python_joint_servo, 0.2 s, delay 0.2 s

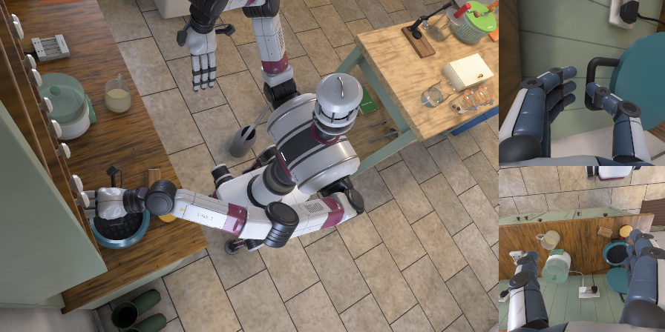R joints 169 31 46 70 143 115 117, 445 -291 471, 0 0 -100, 0 100 0, 126, tips 0 -75 145, 23 74 147, 0 74 147, -23 74 147. L joints 119 -2 65 43 -100 -28 54, 864 -57 326, 89 -33 -33, -35 0 -94, 13, tips 0 15 144, 23 -16 147, 0 -16 147, -23 -16 147. Torso joints 198. Camera 807 235 1261, -42 -21 -88, -85 45 29
right.servo_j([2.954, 0.537, 0.806, 1.217, 2.488, 2.009, 2.034])
right.gripper.move(0.126)
right.move_thumb(0.000, -0.075, 0.145)
right.move_index(0.023, 0.074, 0.147)
right.move_middle(0.000, 0.074, 0.147)
right.move_ring(-0.023, 0.074, 0.147)
left.servo_j([2.080, -0.029, 1.143, 0.758, -1.747, -0.490, 0.939])
left.gripper.move(0.013)
left.move_thumb(0.000, 0.015, 0.144)
left.move_index(0.023, -0.016, 0.147)
left.move_middle(0.000, -0.016, 0.147)
left.move_ring(-0.023, -0.016, 0.147)
torso.move(0.198)

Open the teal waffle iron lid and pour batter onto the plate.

right.servo_j([2.954, 0.536, 0.806, 1.216, 2.489, 2.010, 2.034])
left.servo_j([1.981, -0.128, 1.199, 0.492, -1.639, -0.428, 0.698])
left.gripper.move(0.015)
left.move_thumb(0.000, 0.016, 0.145)
left.move_middle(0.000, -0.015, 0.147)
